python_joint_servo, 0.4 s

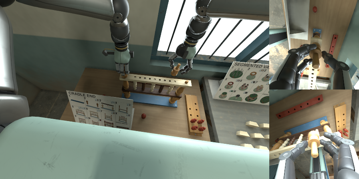R joints 115 27 -121 90 -73 29 -106, 555 -179 1086, -13 4 -99, -26 -97 0, 31, tips 0 -26 145, 23 35 146, 0 23 149, -23 35 146. L joints 116 25 -118 105 -69 22 -12, 499 121 1081, -7 0 -100, 100 0 -7, 30, tips 0 29 146, 23 -3 144, 0 -19 148, -23 -2 143. Torso joints 833. Base. Head 8 60. Camera 122 9 1542, 49 7 -87, 14 -99 0
right.servo_j([1.999, 0.472, -2.114, 1.565, -1.267, 0.507, -1.842])
right.gripper.move(0.031)
right.move_thumb(0.000, -0.026, 0.145)
right.move_index(0.023, 0.035, 0.146)
right.move_middle(0.000, 0.023, 0.149)
right.move_ring(-0.023, 0.035, 0.146)
left.servo_j([2.023, 0.432, -2.056, 1.830, -1.207, 0.392, -0.213])
left.gripper.move(0.030)
left.move_thumb(0.000, 0.029, 0.146)
left.move_index(0.023, -0.003, 0.144)
left.move_middle(0.000, -0.019, 0.148)
left.move_ring(-0.023, -0.002, 0.143)
torso.move(0.833)
base.move(0.000, 0.000, 0.000)
head.move(0.136, 1.048)

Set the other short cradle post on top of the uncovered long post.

right.servo_j([2.177, 0.642, -2.197, 1.778, -1.283, 0.548, -1.847])
right.gripper.move(0.016)
right.move_thumb(0.000, -0.021, 0.143)
right.move_middle(0.000, 0.016, 0.147)
right.move_ring(-0.023, 0.035, 0.147)
left.servo_j([2.023, 0.431, -2.056, 1.828, -1.208, 0.393, -0.215])
left.gripper.move(0.012)
left.move_thumb(0.000, 0.020, 0.142)
left.move_index(0.023, -0.009, 0.146)
left.move_middle(0.000, -0.017, 0.147)
left.move_ring(-0.023, -0.009, 0.146)
